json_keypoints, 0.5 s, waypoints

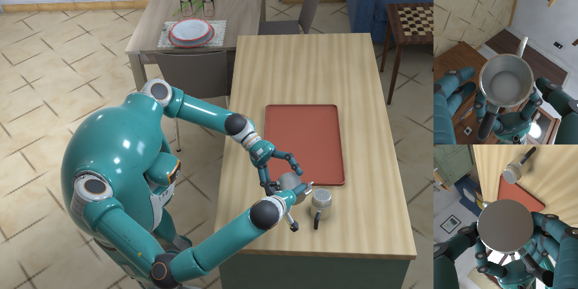R 581 -55 292, 13 80 -58, -70 -34 -63, 61, tips 0 -40 145, 12 38 146, -12 38 146. L 558 -13 291, 79 -48 -38, 54 25 80, 83, tips 0 51 145, 12 -49 147, -12 -50 147. Base. Camera 750 -956 1415, -28 65 -70, 95 31 -9
{"right": {"points": [565.0, -151.6, 361.7, 609.3, -41.4, 317.7, 552.7, -68.8, 266.6], "thumb": [0.0, -39.9, 145.3], "index": [11.5, 37.9, 146.1], "middle": [-11.5, 38.4, 146.5]}, "left": {"points": [463.4, 43.9, 337.4, 586.3, -0.1, 332.6, 530.4, -26.3, 249.9], "thumb": [0.0, 50.6, 145.3], "index": [11.5, -49.5, 146.6], "middle": [-11.5, -49.9, 146.8]}, "base": [0.0, 0.0, 0.000]}

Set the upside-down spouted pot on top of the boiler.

{"right": {"points": [555.9, -121.9, 341.9, 585.8, -15.3, 284.9, 566.3, -56.1, 236.8], "thumb": [0.0, -18.8, 141.2], "index": [11.5, 19.7, 142.6], "middle": [-11.5, 18.1, 142.6]}, "left": {"points": [429.2, 175.8, 327.6, 544.6, 114.9, 320.6, 496.3, 121.6, 229.4], "index": [11.5, -49.5, 146.5], "middle": [-11.5, -49.5, 146.8]}, "base": [-0.1, 0.1, 0.000]}
